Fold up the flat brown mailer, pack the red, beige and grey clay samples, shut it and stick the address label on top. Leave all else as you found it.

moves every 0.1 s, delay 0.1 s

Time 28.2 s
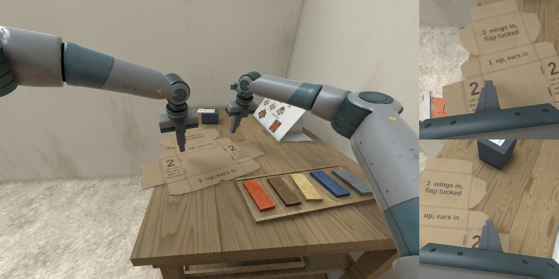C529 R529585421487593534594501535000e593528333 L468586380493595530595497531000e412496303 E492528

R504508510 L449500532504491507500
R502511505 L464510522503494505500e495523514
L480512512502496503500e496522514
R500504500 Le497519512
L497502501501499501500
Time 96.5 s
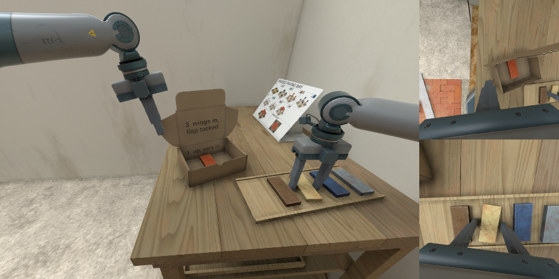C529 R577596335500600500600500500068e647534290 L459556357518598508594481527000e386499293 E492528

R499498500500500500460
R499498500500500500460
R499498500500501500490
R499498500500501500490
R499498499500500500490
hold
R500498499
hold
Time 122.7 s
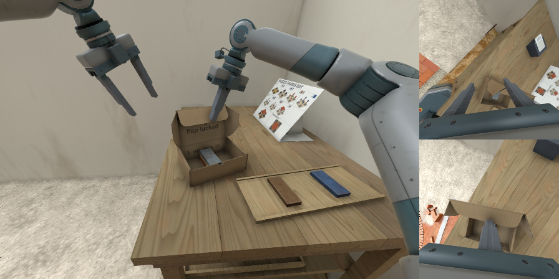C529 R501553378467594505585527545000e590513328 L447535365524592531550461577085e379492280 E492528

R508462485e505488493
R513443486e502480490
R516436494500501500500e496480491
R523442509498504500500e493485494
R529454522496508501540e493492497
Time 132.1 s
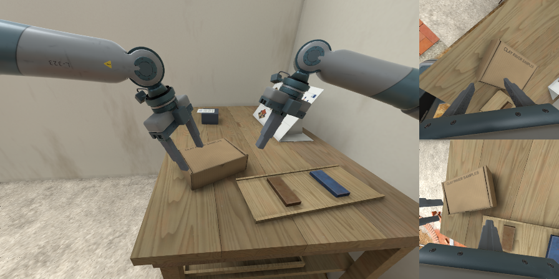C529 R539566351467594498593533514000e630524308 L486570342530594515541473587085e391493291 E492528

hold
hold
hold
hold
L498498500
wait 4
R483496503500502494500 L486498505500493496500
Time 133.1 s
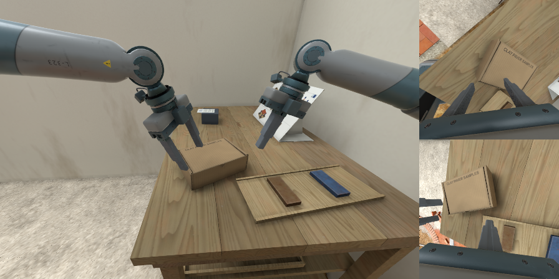C529 R539566351467594498593533514000e630524308 L486569342530594516541472587085e391493291 E492528

R468494506500505489500 L472497510500486492500
R453492509500507484500 L459496514500480488500
R448491510500508482500e432469535 L453495516500478486490
R448491510499509481500 L453495516499478486500
R450490510499509481500 L455494517499478486500e457522476
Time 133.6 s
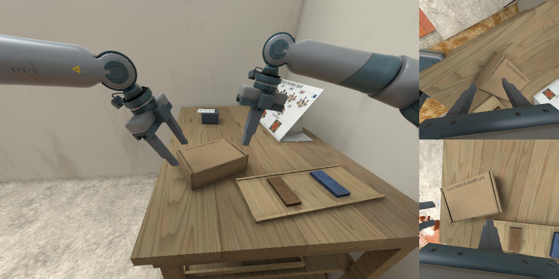C529 R526564354483598499598518507000e615515317 L474569346538590522519469593075e380497286 E492528

R450490510499509481500 L455495517500477486500
R449490510500509482500 L454495517500477486500
R448490510500509482500 L453495517500477487500
R451490509500508483500 L456495516500479487500
R465492507500506487500 L468496512500484491500
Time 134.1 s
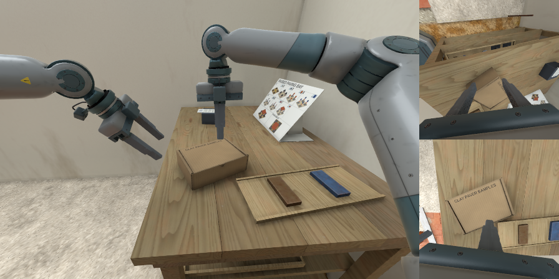C529 R506561358508600497600492494000e582503325 L456567353546582535483469594075e364503274 E492528

R481495503
R494497501 L494497503
hold
hold
L500498500500500500500
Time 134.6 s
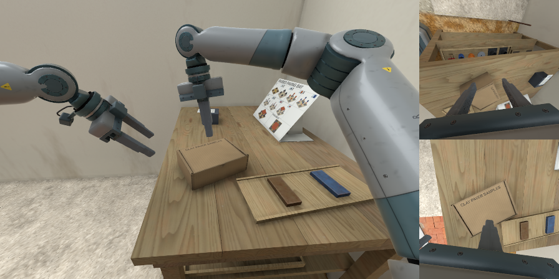C529 R499560359517599497598483490000e565500327 L450567356547579540471471591075e358507269 E492528

E502500
E518501
E547503
E581504
E608506
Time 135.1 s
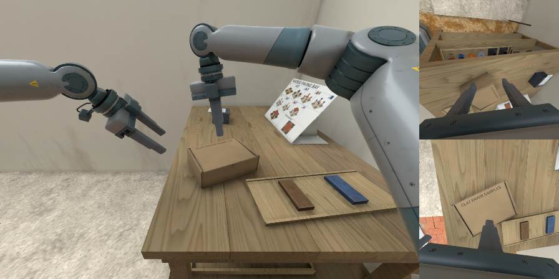C529 R514560359516599495596483480000e576500319 L465567360551579534481471594075e364507284 E498529

E620506
E613506
E589505
E554503
hold
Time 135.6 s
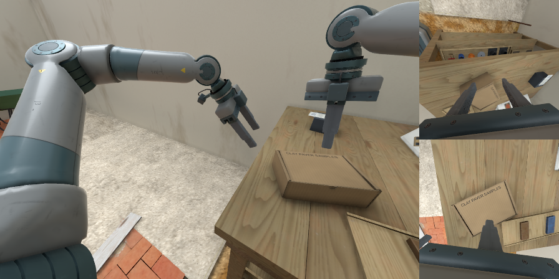C531 R584559330511599487571483431000e615499263 L543566357561579502535471589075e417506347 E530531

hold
hold
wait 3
R500497499e503504502 L500497499
R500493499e503500502 L500493499e502499503
R500485499e503493502 L500485499e502491503
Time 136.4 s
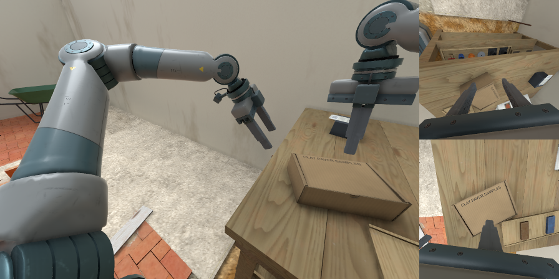C531 R589559325510599487567483427000e617499257 L550566355561579498540471587075e424506351 E534531

R500475499e503487503 L500475499e503484503
R501467499e503481503 L500466499e503479503
R501466499e503479503 L501465500e503477504
R501467499e504479503 L501466500e503477504
R500469499e504480503 L501469500e503478504
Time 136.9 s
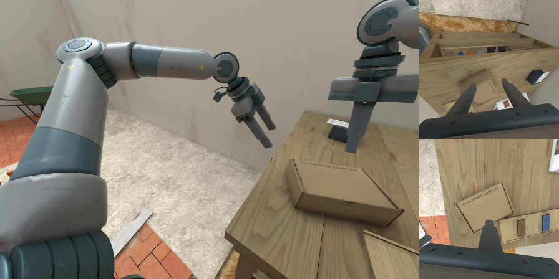C531 R589557325510599487567483427000e616498256 L550564355561579498540471587075e424505351 E534531

R500471499e505482503 L500471499e502479504
R500474499e506483504 L500474499e502480505
R500481499e507488504 L500481499e503485506
hold
hold
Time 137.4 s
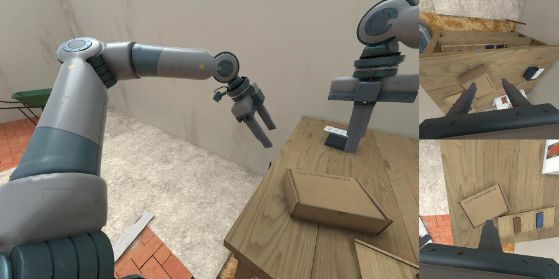C531 R589558325510599487567483427000e616498256 L550565355561579498540471587075e424505351 E534531

hold
hold
hold
B500500499
R501498499 B501498492
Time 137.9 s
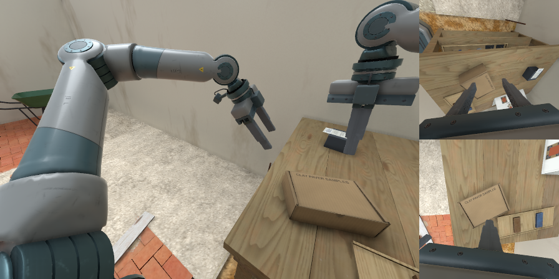C531 R589559325510599487567483427000e617498256 L550566355561579498540471587075e424505351 E534531

B502495480
B503492466
B504489453
B504486442
B505483435
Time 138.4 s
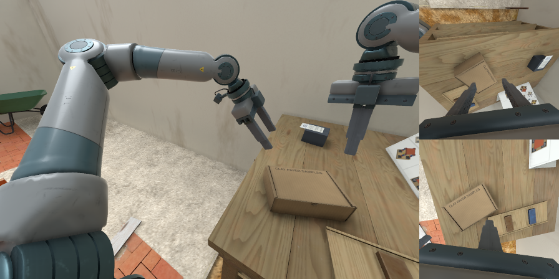C531 R590559325510599486567483427000e615499259 L551566355561579498540471587075e421505349 E534531

B505482429
B505482426
B505482425
B506482427
B505484432
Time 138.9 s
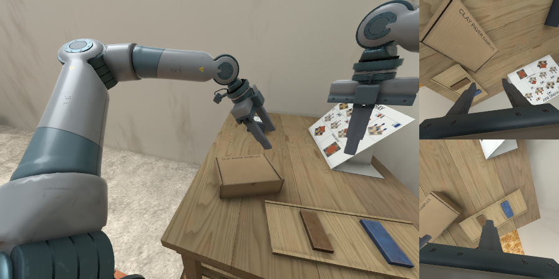C531 R589559325510599487567483427000e614499260 L550566355561579498540471587075e419505349 E534531

B504486439
B504488449
B502491459
B499495471
B497499484
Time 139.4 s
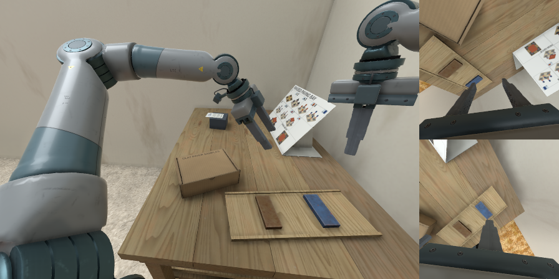C531 R589559324510599486567483428000e615498255 L550567353561579498540472587075e421505348 E534531

hold
hold
hold
hold
hold
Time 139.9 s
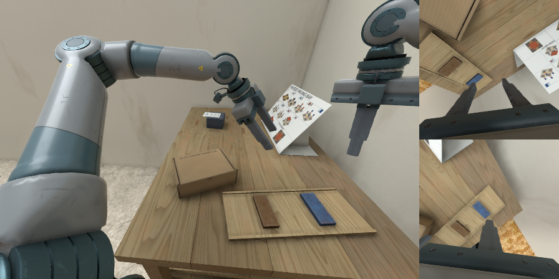C532 R590559322511599486567483428000e619498250 L550566352561579498539471587075e425504346 E534531

hold
hold
hold
hold
hold
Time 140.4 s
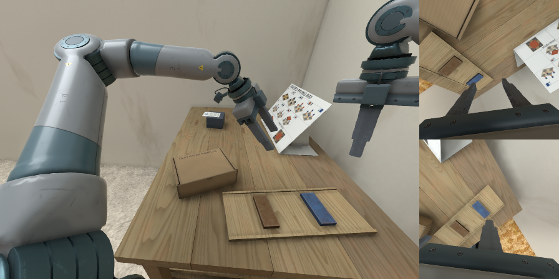C532 R590559320510599487567483428000e619497248 L551566350561579499540471587075e425503345 E534531

hold
R500499497 L491501516497494496500 B500500500
L483503534494488491500
L475505550492484487500
L473506558491482485500e457551507
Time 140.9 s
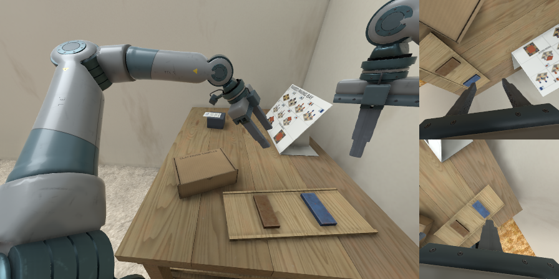C532 R590559321510599487567483427000e619497249 L547567357565576500532472591075e420506347 E534531

L472506560491481485500
L472505559490481485500
L472504557490481485500
L472504558490481485500
L471505557490481485500
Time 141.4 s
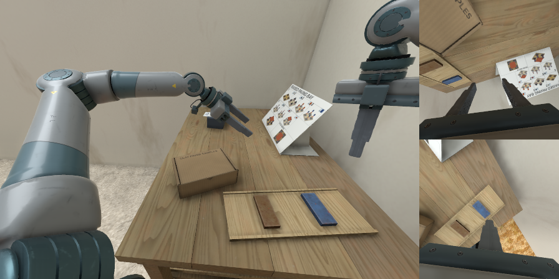C532 R590559321510599487567483428000e619498249 L537570381578561509503482598075e404521346 E534531

L470505558490482485500e480540500
L468505557490482485500
L467505556489482485500
L466506555489482485500
L465506554488483485500
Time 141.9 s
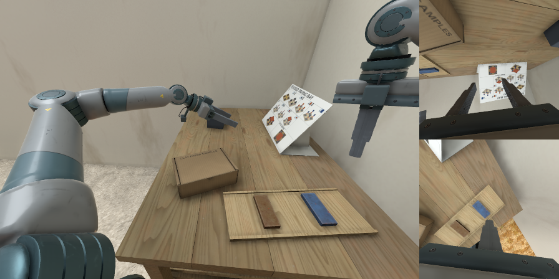C532 R590559321510599487567483428000e620498249 L524573404586547522476499597075e394534343 E534531

L464507554488483485500
L463507553487483485500
L463507554487483485500
L463507553488483485500
L465507554488482485500
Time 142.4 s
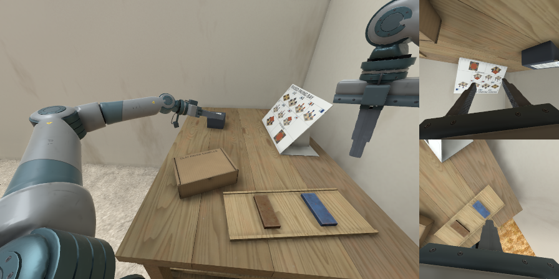C532 R590559321510599487567483428000e620498249 L510577427588534534457523587075e389545342 E534531

L467507553489482485500
L470506553489481485500
L472506552489481486500
L474505552490481487500
L476504551490480487500
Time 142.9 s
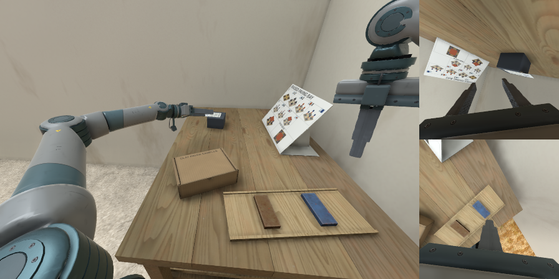C532 R590559320510599487567483428000e620498248 L497582449583523551445546570075e390552343 E534531

L478504551491479487500
L480504550491479487500
L481503550491479487500
L482503550491479487500
L483503549491479488500
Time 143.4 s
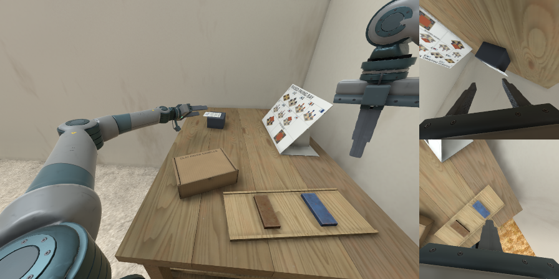C532 R590559320510599487567483428000e620497248 L488586470570517569439564546075e396557347 E534531

L483503549491479488500
L483502548491479488500
L485503545492480488500
L496506533494484491500
L508510519496489494500
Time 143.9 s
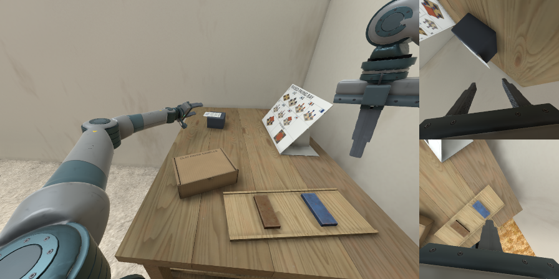C532 R590559320510599487567483428000e620497248 L480591490551516584442579520075e407559353 E534531

L513506507498494497500
hold
hold
hold
L504490498
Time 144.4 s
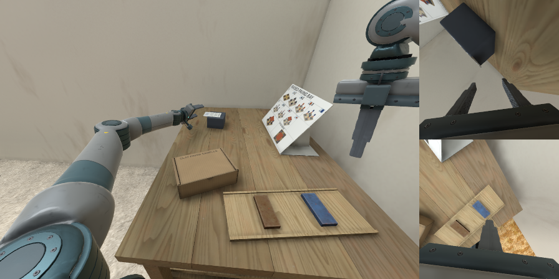C532 R590559320510599487567483428000e620497248 L482595494546517587444582513075e414562356 E534531

hold
hold
L510489496501499500500
L517489495
L523489494
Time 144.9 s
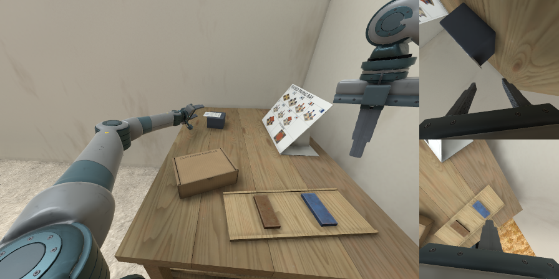C532 R590559320510599487567483428000e620497248 L483596494545517588444582513075e415562356 E534531

L525490495501499500460
L526490494500499500500
L525491494500498500500
L519490495
L512490496501499500464
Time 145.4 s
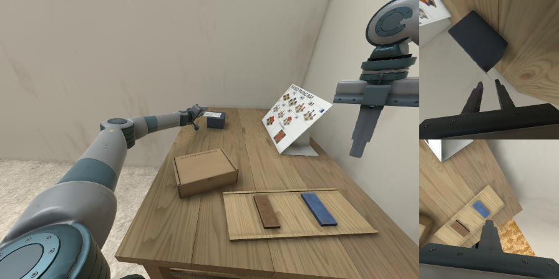C532 R590559320510599487567483428000e620497248 L491596493543518588444582511035e418561358 E534531

L506489497
L503487498
L501492499500500501500
hold
hold
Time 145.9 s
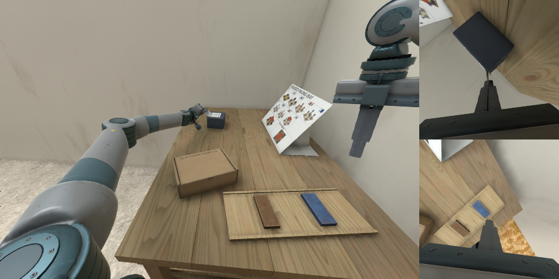C532 R590559321510599487567483428000e619497249 L493594493543517589444582511000e420560358 E534531

hold
hold
L503481498
L505470497
L507455497
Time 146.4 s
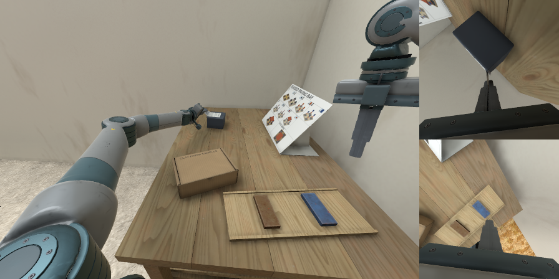C532 R590559320510599487567483428000e620497248 L493593493543518589444582511000e420559358 E534531

L506446496
L501436498
L496432496500502500500
L494443479500508499500
L495460458500515498500
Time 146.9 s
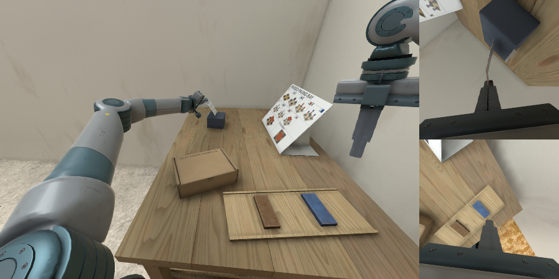C532 R590559320510599487567483428000e620497248 L493574492544517588444582512000e420544357 E534531

L496475441500520497500
L499481433501523496500
R500498499 L500483429501525496500
L500484426502526497500e459525481
L499485423503526497500e461525479
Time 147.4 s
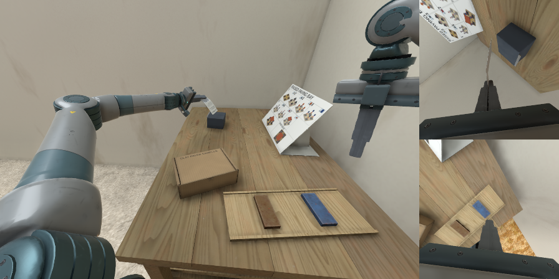C532 R590559320510599487567483428000e620497248 L492566470566515574453584526000e401538349 E534531

L498486420504525498500
L497489419505524499500
L496491419507522500500
L495494419508521500500
L495495419510519501500
